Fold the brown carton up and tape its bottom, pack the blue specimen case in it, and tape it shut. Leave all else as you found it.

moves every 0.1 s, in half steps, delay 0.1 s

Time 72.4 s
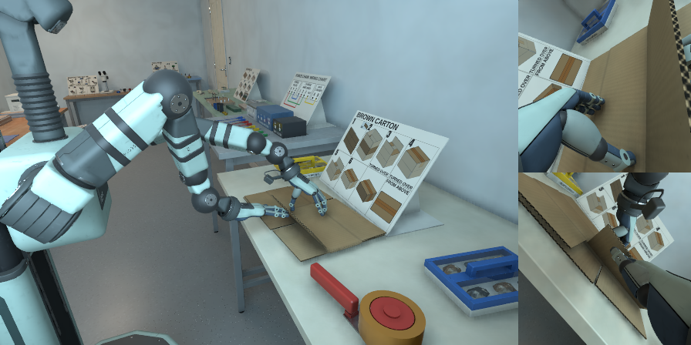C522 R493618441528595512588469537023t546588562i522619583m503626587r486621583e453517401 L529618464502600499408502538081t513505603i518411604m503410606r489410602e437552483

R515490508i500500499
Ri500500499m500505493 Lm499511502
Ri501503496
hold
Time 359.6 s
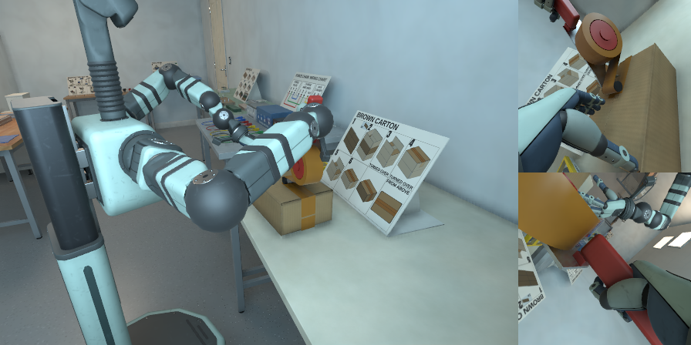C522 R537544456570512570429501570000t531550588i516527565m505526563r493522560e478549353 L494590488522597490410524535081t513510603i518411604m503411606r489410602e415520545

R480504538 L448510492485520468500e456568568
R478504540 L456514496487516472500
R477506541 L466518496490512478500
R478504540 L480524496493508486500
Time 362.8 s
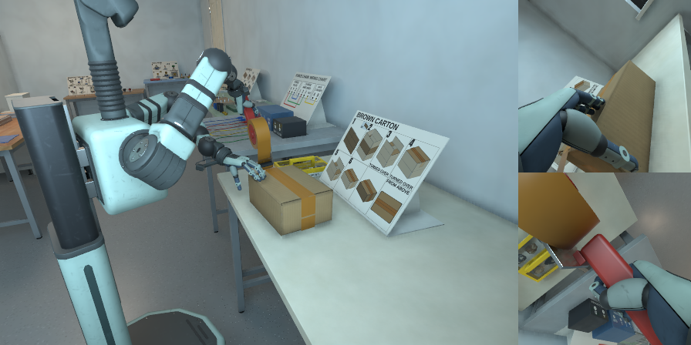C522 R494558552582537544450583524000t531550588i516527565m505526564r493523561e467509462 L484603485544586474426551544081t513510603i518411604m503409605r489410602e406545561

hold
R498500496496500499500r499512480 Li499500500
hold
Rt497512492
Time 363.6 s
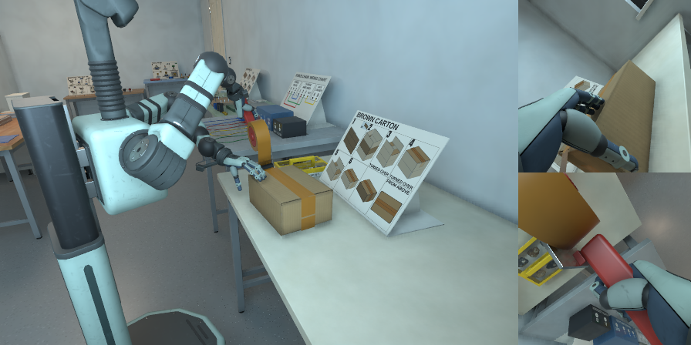C522 R494560552583537542451585521000t531551588i516527565m504526564r493523561e464511466 L485604485544586474426551544081t513510603i517410604m503409604r489410602e407546561

R507496474 Li500502501m500507502
R507496474 Lr500501500
R506498478 L500514497i500504502
R505498483494500500500 Lm500509503
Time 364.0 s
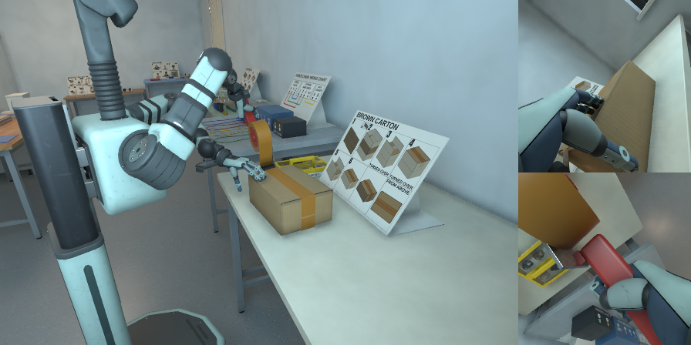C522 R495560548583537542451585521000t531551588i516527565m504526563r493523561e467509462 L485604485545585473427552544081t513510603i517409603m503408604r489409602e406547561

R502498489 Li500505502
Lm500510503r500502500
hold
Li500505502m500510502r500501500
Rt498511493 Lm500511502
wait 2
R502500494m500512482 Lm500511502r500499500
R504500493 Li501505502
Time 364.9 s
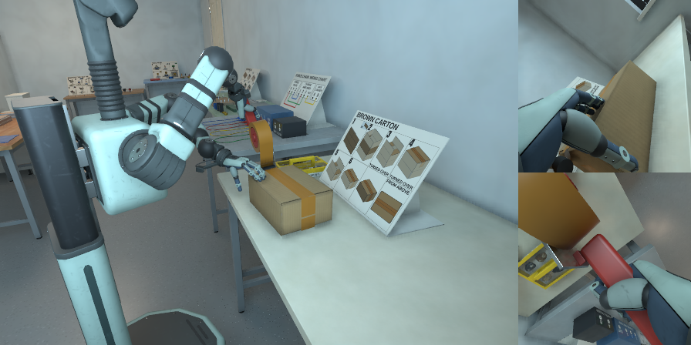C522 R495560547583538542451585520000t531551587i516527565m504526563r493523561e468508461 L485604485545585473427553543081t513510603i518410604m504409605r490410602e406547562

Lm499512502
Rt497511494
Li500505502
R500498494
R501498493 Lm500513502
R504496490500502500500
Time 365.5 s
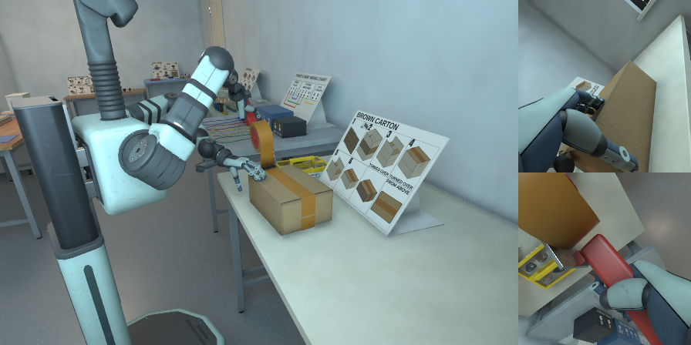C522 R496560546583538542451585520000t531550588i516527565m505526564r493523561e468508460 L485604485545585473427553543081t513510603i518411604m503409605r489409602e406547562

R505496488
R502498489499500502500
R502498491 Lm499513502
R501498493497500500500
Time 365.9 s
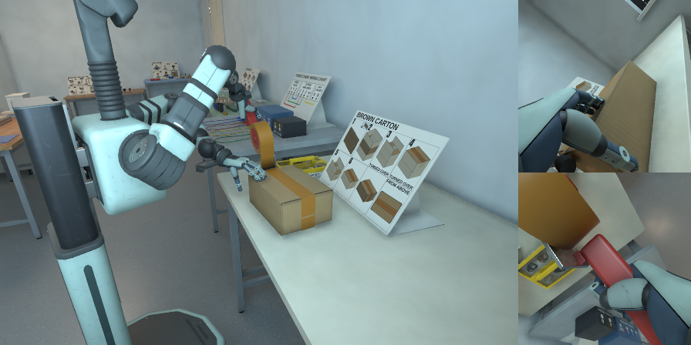C522 R496560545583537542451585522000t531550588i516527565m505526564r493523561e470507459 L485604485545585473427553543081t513510603i518411604m504409605r489409602e406547562

Lm499514502
hold
R502498494
R504498490
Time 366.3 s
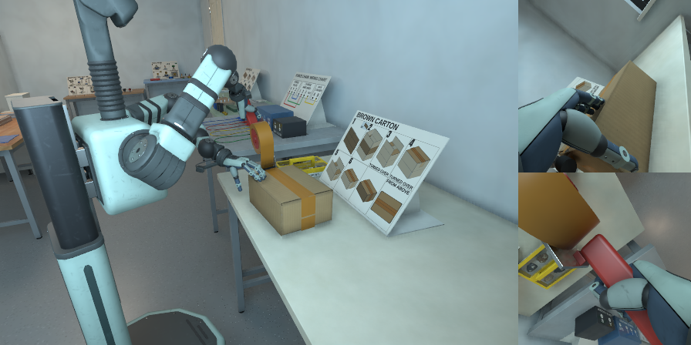C522 R496560545583537542451584522000t531550588i516527565m505526563r493522561e470507458 L485604485545585473427553543081t513510603i518411604m503409605r489409602e406547562

R505500486t498512493 Li500506502
R505506486 Lm500515503
R506514487t498512492
R505520491
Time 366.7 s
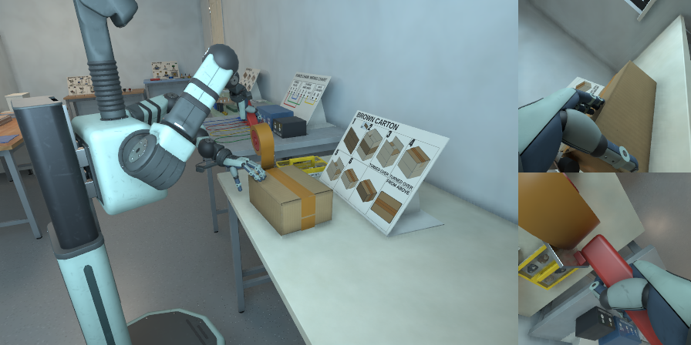C522 R497560544583537543451584523000t531551588i516527565m505526563r493522560e472507457 L485604485546585473427553543081t513510603i518411604m503410605r489409602e406547561

R504522493
R502522491 Lm499515502
R502522491 Li500504501m499515501
R501522493
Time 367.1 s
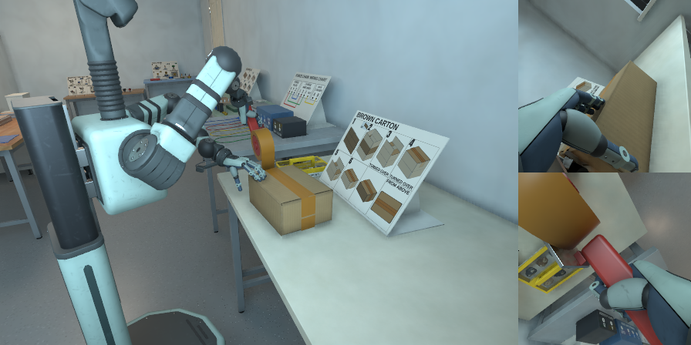C522 R497565543583537543450584523000t531551588i516527565m505526563r493522560e473508457 L485604485546585473427553543081t513510603i518412604m503410606r489409602e406547561

R502522494e506516508
R502518494
R502512494
R502506494 Li501502501m500514501
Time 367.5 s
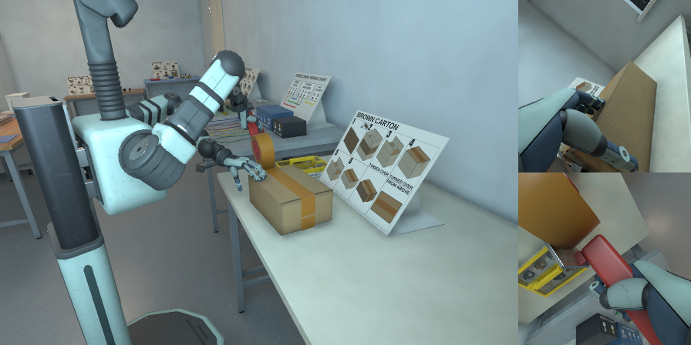C522 R497569543583537542450584523000t531551588i516527565m505526563r493522560e475511458 L485604485546585473427553543081t513510603i517413605m503411605r489409602e406547561

hold
hold
hold
R497500503 Li500503501
R491498516
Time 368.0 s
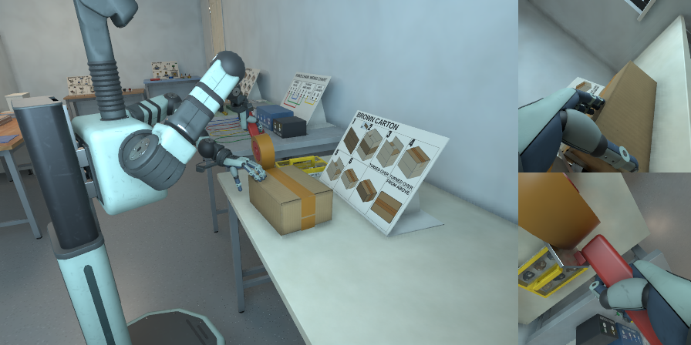C522 R497569543583537542450584523000t531551588i516527565m505526563r493522560e476511458 L485604485546585473427553543081t513510603i518411604m503410605r489409602e406547561

R484494531t497512492
R477488541 Li500502501
R480474538500498500500
R485456526504498501500
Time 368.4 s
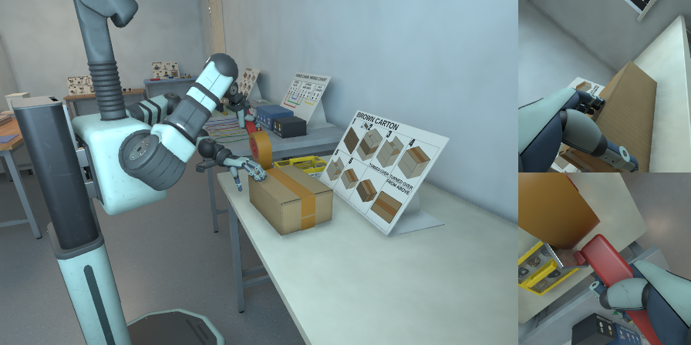C522 R494568550583537542451584522000t531551587i516527565m505526563r493522561e469512464 L485604485546585473427553543081t513510603i518411604m503410605r489409602e406547561

R493430508510500506500
R501408493516500509500
R506394484519500509500e516470455
R507394477520500510500t497511493 L497514497
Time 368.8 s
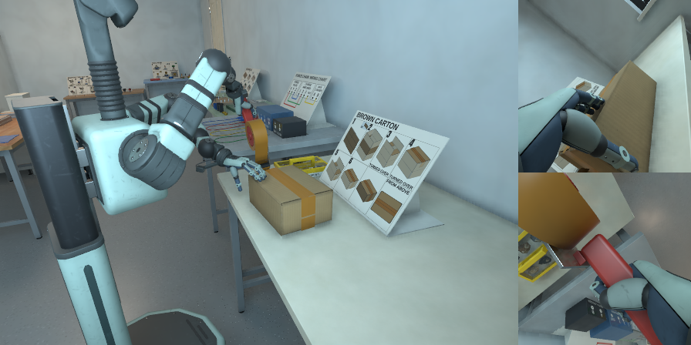C522 R493554554581536546448580529000t531551587i516527565m505526563r493522561e466508462 L485604485545585473427553543081t513510603i518411604m503410605r489409602e406547561

R515404462521500513500 L497506497m500515502
R521416446523500513500 L496492499
R531428429526500513500 L491474498m500515502
R534434416528500514500 L480456496i501500500m500511501e483462501
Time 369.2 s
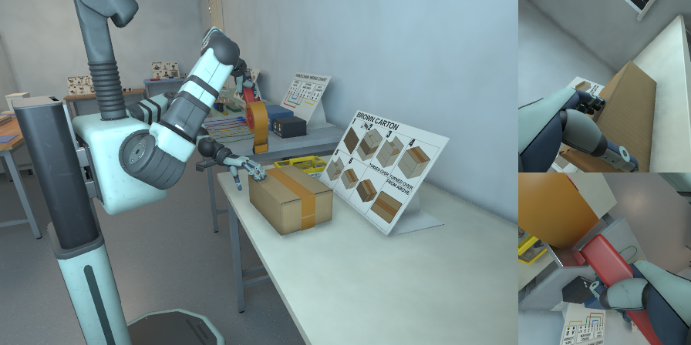C522 R496534547578534552442569543000t531551587i516527565m505526564r493522561e474502448 L485603485544586474426552544081t513510603i518412605m503414606r489409602e406545561

R537438410528498514500m499512482 L454446492i500498499m500501500e466458508
R533440411528498514500i500510479 L431448490m500489499e453458511
R534440413528500514500 L436458497m500487499
R536440414528500514500 L456470501
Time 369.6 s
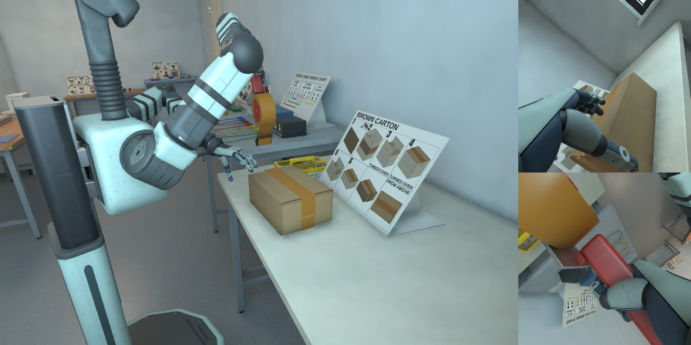C522 R504520528575529560435551557000t531551587i516527565m504526564r493523561e487503423 L476593484543586474426550544081t513510603i518412604m503421607r489409602e399537563

R537442415529500515500e536544404 L480484504m500495499
R541448414531500516500t497511494 L495492506502500501500
R550462413532498518500i501510479 L497488521503498503500
R554476414535498518500 L491478540503496505500
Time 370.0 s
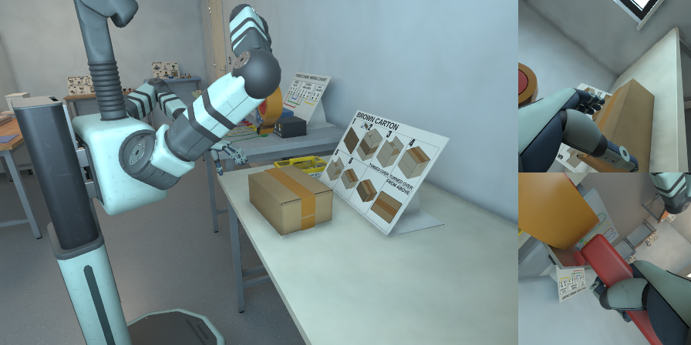C522 R513508510573522565431529567000t531551587i516527565m504526564r493523561e495512401 L471588485543587474425550544081t513510603i518411604m503411606r489409602e394533564

R560488414539500519500 L482466559505492507500
R561494415541500520500 L475456574505490510500
R564498415541498520500 L469452577505490510500
R562498421541500520500 L465452576505490510500
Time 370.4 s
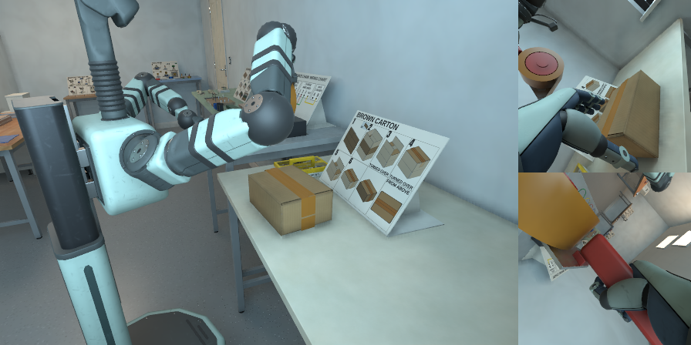C522 R526505491570511570430498571000t531550588i516527565m504526564r493523561e498529381 L468582497539589479421545541081t513510603i518411604m503410605r489409602e380526565

R554504438538506523500 L459454571506490511500
R544510459534510528500i502510478 L458452569506490511500e420502494
R529518488530516532500 L461452575506488511500
R519524512528522535500 L468452579504488511500
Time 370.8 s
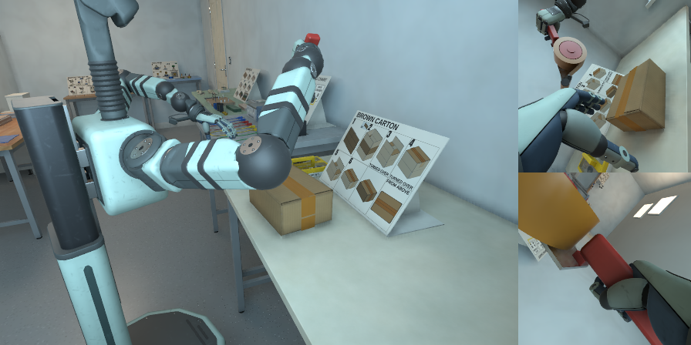C522 R539507477572503569435467569000t531550588i516527565m504526564r493523561e495543370 L459571513534593485415537537081t513510603i518411604m503410605r489409602e361525564

R514526520527524539500 L471450581504490511500
R514528520525524541500m500512481 L474454578506490511500
R514528520524524540500i501510479 L477462562506492508500
R516528522524524540500t498512492 L483472544503494505500
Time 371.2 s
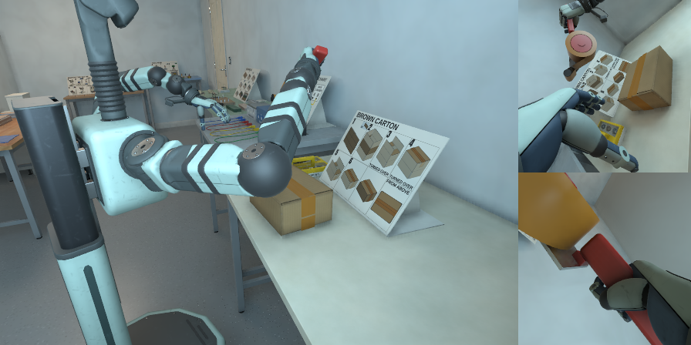C522 R544513479581511557460439568000t531550588i516527565m504526564r493523561e496545371 L453561531527596490409529530081t513510603i518411604m503410605r489409602e350525561

R516526522524524540500 L490484523
R516526522525524541500e524498540
R515528519525526541500 L498498499502500501500
R518528519525526541500
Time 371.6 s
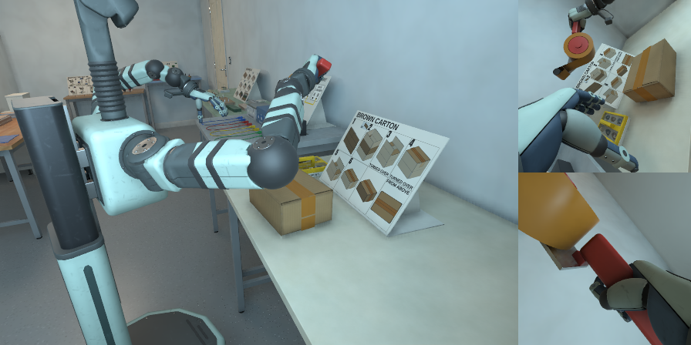C522 R548521484585526546492420560000t531551588i516527565m505526564r493523561e500545377 L451557537525596492408526528081t513510603i518411604m503410605r489409602e348525561

R518526519525526541500
R518528519524526542500
R517526520524524542500t498511493
R517524517525524541500e522498575
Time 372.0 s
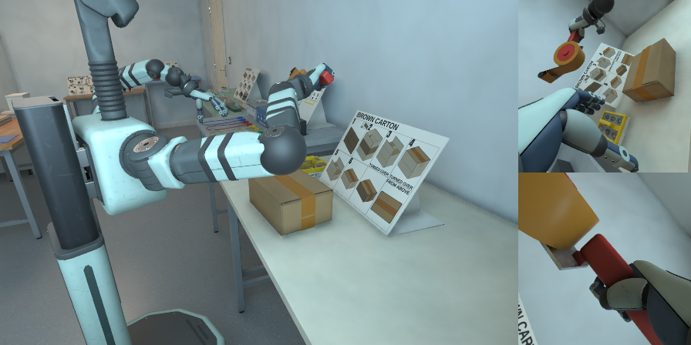C522 R552528487583543535526414544000t531551588i516527565m505526564r493523561e504542388 L451557537525597493408526529081t513510603i518411604m503410605r489409602e348525561

R514520512522520533500
R510516506516516525500
R504506501511510515500t497511494
hold
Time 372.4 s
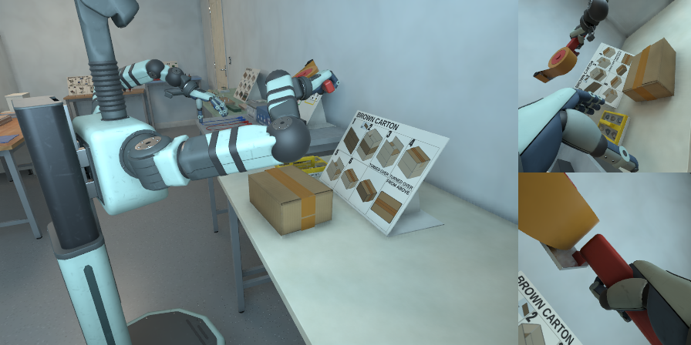C522 R555534491577556531550417526000t531550587i516527565m505526564r493523561e508541401 L451557537525597493408526529081t513510603i518411604m503410605r489409602e348525561

R497496497503500503500
hold
R498496499504500501500
R498488499506500502500e500496500 L497490500e503494503
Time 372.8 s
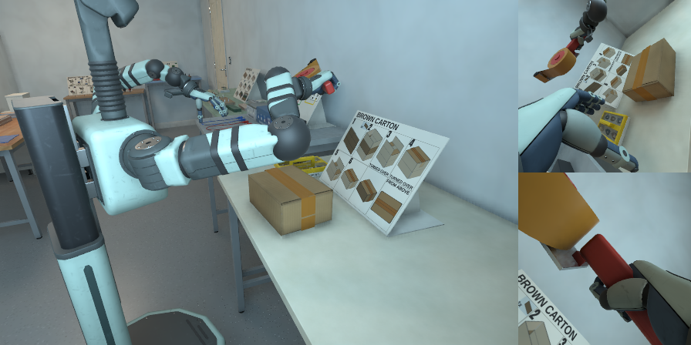C522 R555534491576557530552418524000t531550588i516527565m505526564r493523561e508541402 L451557537525597493408526529081t513510603i518411604m503410605r489409602e348525561

R497472497e502480501 L497476500e503478503
R497456497e502462501 L497460497e502462501
R494446498e500454503 L495448496e503454500
R495442496506500502500e500452506 L497444497e504450498
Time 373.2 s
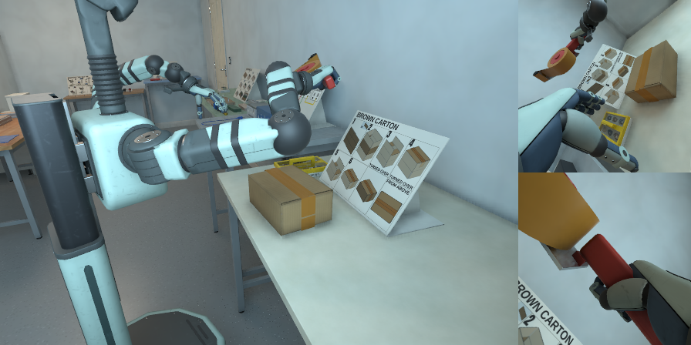C522 R556529491576557531553418523000t531550588i516527565m505526564r493523561e508537402 L451552537525597492408526529081t513510603i518411604m503410605r489409602e348520561

R497446497e499456504 L498450499e504454498
R498456499e500462503 L498460499e503460500
R497460500e500462503 L498462499e502462501
R496460499e502462501 L498462499e502460501
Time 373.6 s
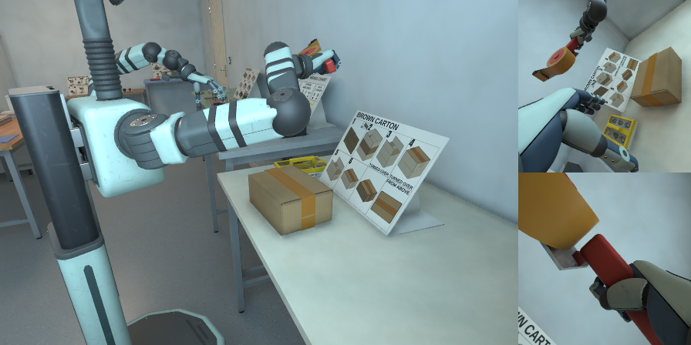C522 R556518491576557532553418522000t531550588i516527565m505526564r493523561e508527403 L451542537524597492408526529081t513510603i518411604m503410605r489409602e348511560

R497464497e501466498 L497468497e503462503
R497478497e500476497 L497480497e502474504
Rr500512479e502492501
Ri500510479
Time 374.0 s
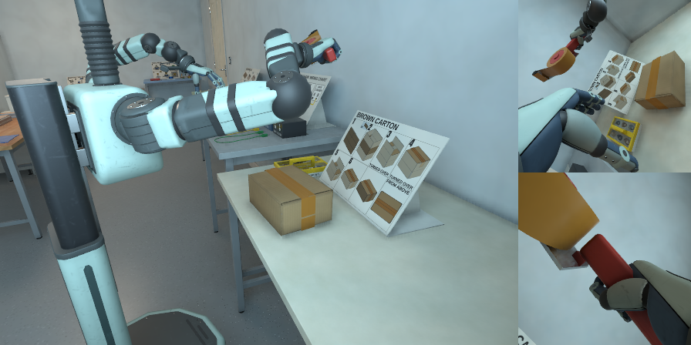C522 R555512491576557532553418522000t531550588i516527565m505526564r493523561e508520402 L451535537525597493408526529081t513510603i518411604m503410605r489409602e348503561

hold
R497494497r499512479
Ri501510479
B499496500
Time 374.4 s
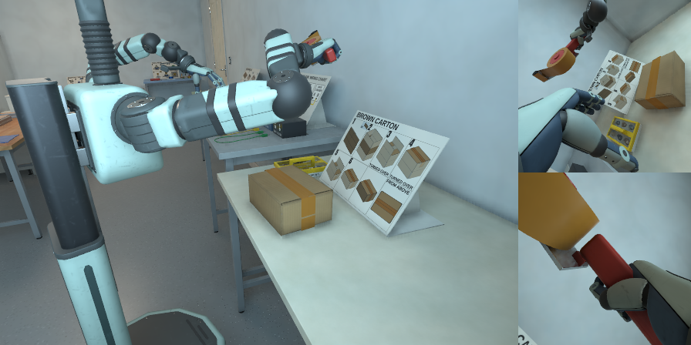C522 R556512491576557532553418522000t531550588i516527565m505526564r493523561e508520402 L451535537525597492408526529081t513510603i518411604m503410605r489409602e348503561

B497486500
B495473500
B493460500
B490450499
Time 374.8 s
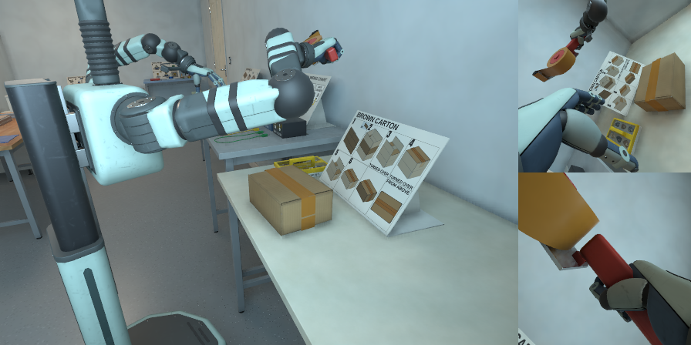C522 R557512488576557531552418523000t531550588i516527565m505526564r493523561e511520397 L452536533525596492408526528081t513510603i518411604m503410605r489409602e351503556

B489444499
B489442500
B489443500
B489448500
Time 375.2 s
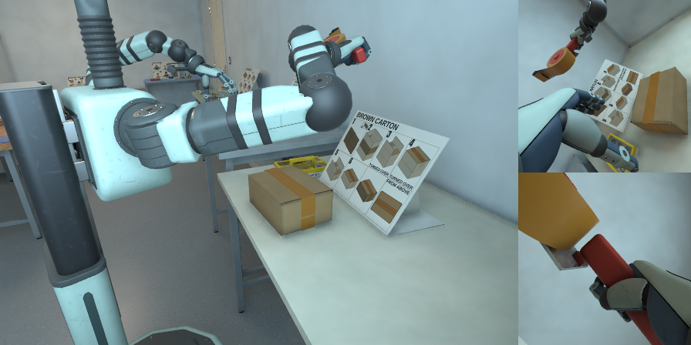C522 R570512463576557532553418522000t531550588i516527565m505526564r493523561e522520376 L465535510524597493408525529081t513510603i518411604m503410605r489409602e362503535

Rt498511493i502510479 B491456500
B494468500
B496480500
hold
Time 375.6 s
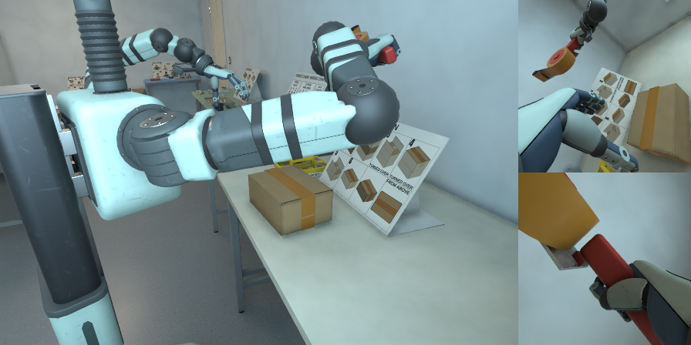C522 R579512445576557532553418522000t531550588i516527565m505526564r493523561e531520358 L474535492524597493408525529081t513510603i518411604m503410605r489409602e371503517

Rt498511494
hold
hold
hold
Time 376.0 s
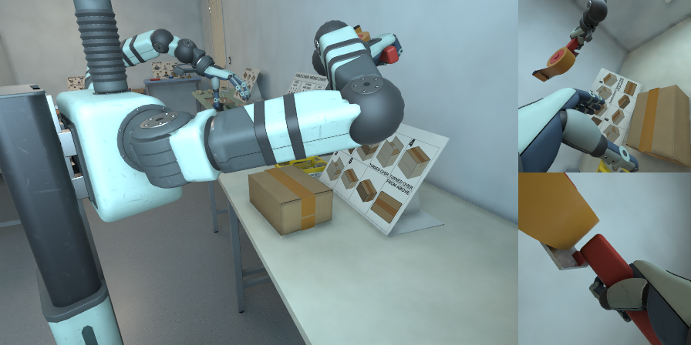C522 R578512446576557532553418522000t531550588i516527565m505526564r493523561e532520357 L474536492525597492408526528081t513510603i518411604m503410605r489409602e371504515

Ri501510479
hold
hold
hold
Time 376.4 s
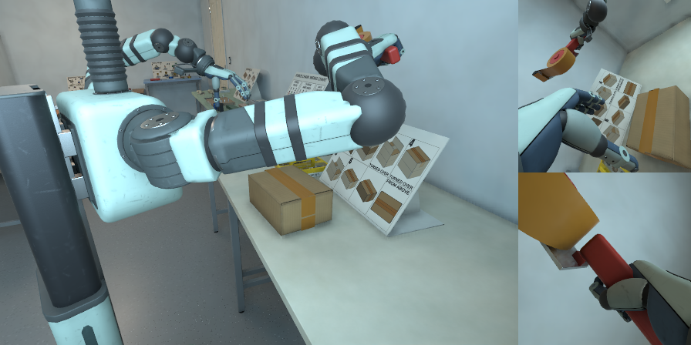C522 R579512445576557532553418522000t531550588i516527565m505526564r493523561e532520357 L474535491525597493408526529081t513510603i518411604m503410605r489409602e372503515

hold
R495506485502490501500
R491516471500476500500
R489526455498462496500
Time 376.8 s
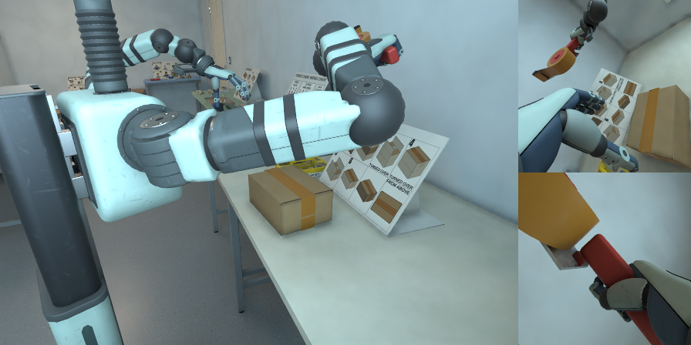C522 R579513445575557533552418524000t531550588i516527565m505526564r493523561e531521354 L474535492525597492408526529081t513510603i518411604m503410605r489409602e371503515

R488532444497450495500
R486536440497446495500
R485536441497444495500
R486538443497444495500
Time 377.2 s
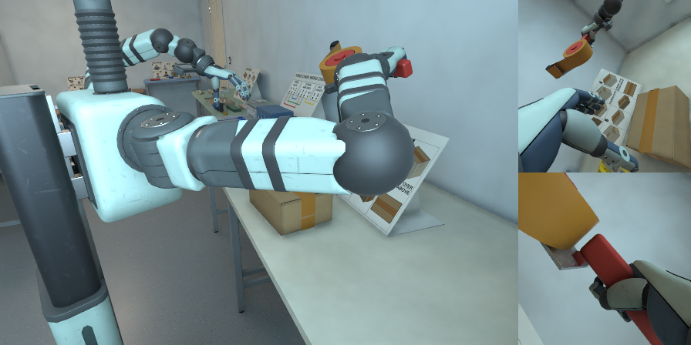C522 R576520435563557553539418542000t531550588i516527565m505526564r493523561e523528330 L474535491525597493408526529081t513510603i518411604m503410605r489409602e371503515

R488540444497444495500t497512493
R488540444494446495500
R488540441494446495500
R486538443493446496500
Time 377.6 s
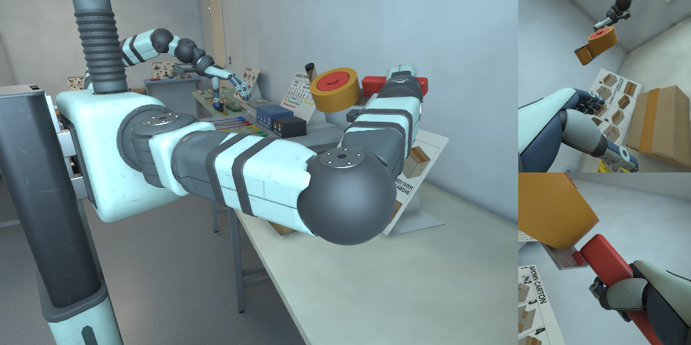C522 R574529424541557571514419557000t531550588i516527565m505526564r493523561e514532318 L474535491525597493408526529081t513510603i518411604m503410605r489409602e372503515

R485538447490446496500
R480538453484448497500i500510480
R476536455481448497500
R475532456479450497500
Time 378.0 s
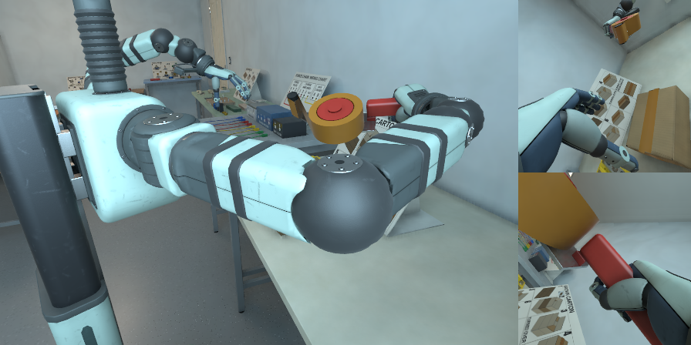C522 R570538413515562577486424564000t531550588i516527565m505526564r493523561e514533317 L474535491525597493408526529081t513510603i518411604m503410605r489409602e372503515

R473532461479452497500
R474524466483458498500t498512492
R478518473484464500500e538456560
R480514477486468501500i501510479e536442569
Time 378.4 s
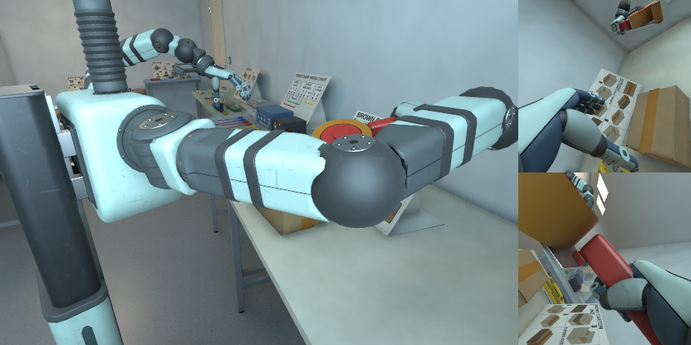C522 R564546405493572569460434564000t531550588i516527565m505526564r493523561e519529324 L474535491525597493408526529081t513510603i518411604m503410605r489409602e372503515

R480512480486470501500e525432565
R480512477486472498500e514428560
R480512474484472497500r499512478e509434553
R480516472483470498500i502510480e502442549
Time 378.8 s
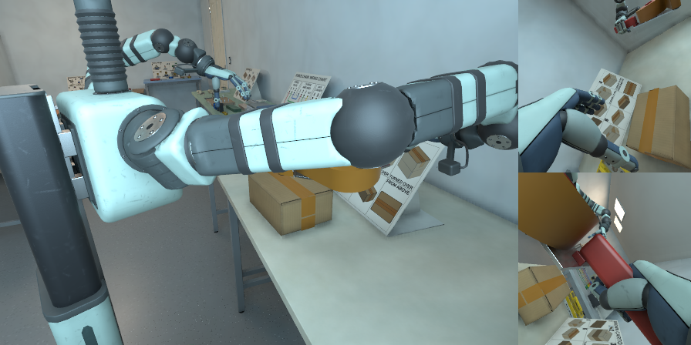C522 R561551400480578560444441558000t531550588i516527565m505526564r493523561e524517335 L474535491524597493408526529081t513510603i518411604m503410605r489409602e372503515

R477524466479462497500e502448549
R472530462477454496500e501452557
R468534464477450496500e501462557
R467536468480450496500e502472552
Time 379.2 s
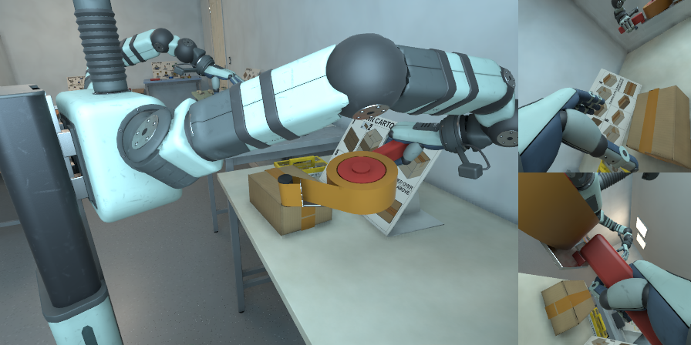C522 R556557393469585543427450547000t531550588i516527565m505526564r493522560e524506344 L474535491525597493408526529081t513510603i518411604m503410605r489409602e372503515

R463538475484448494500t497511494e503478551
R462542483490448494500e505482552
R462544488492448493500e505486555
R461546493495446493500e504488562
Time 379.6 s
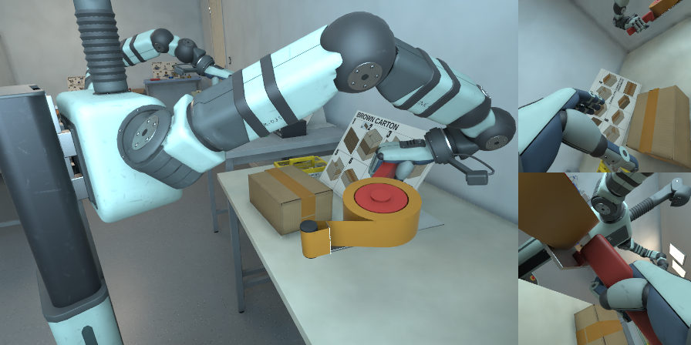C522 R548566387462590521411458519000t531550588i516527565m505526564r493522560e524501354 L474535491525597493408526529081t513510603i518411604m503410605r489409602e372503515

R460548491495446493500e502488574
R460546491494446492500i501510480e499490589
R460544491494446492500e494494604
R460544491497446492500r500512479e485502626
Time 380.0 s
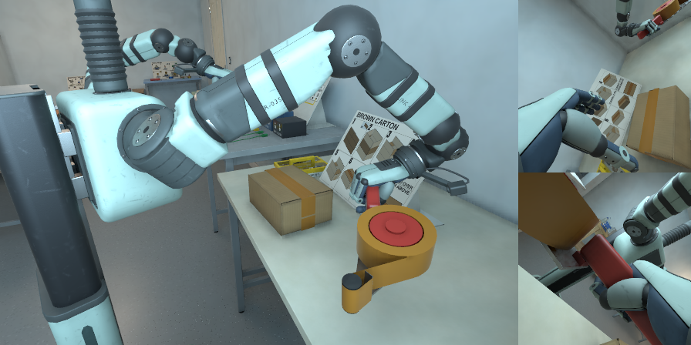C522 R540577384462592505408464483000t531550588i516527565m505526564r493522560e524498368 L474535491524597493408526529081t513510603i518411604m503410605r489409602e372503515

R463546491497448492500e473518649
R464548492495452493500e461548665
R469556496497462495500e458572650
R477570499497472495500r499512479e466582611
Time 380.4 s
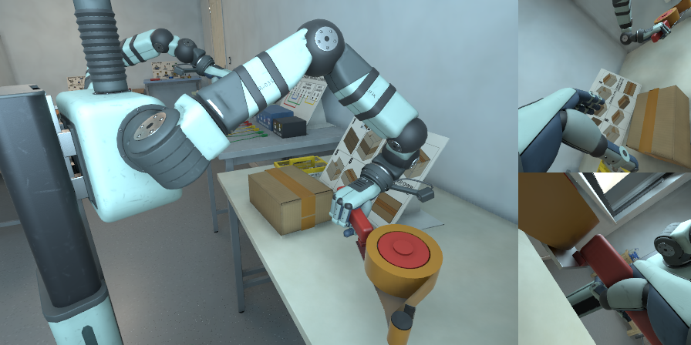C522 R532589382468594491420468449000t531550588i516527565m505526564r493522561e519502398 L474535491524597493408526529081t513510603i518411604m503410605r489409602e372503515

R489586498497486497500
R497588497497496497500
R501574496
R500552497
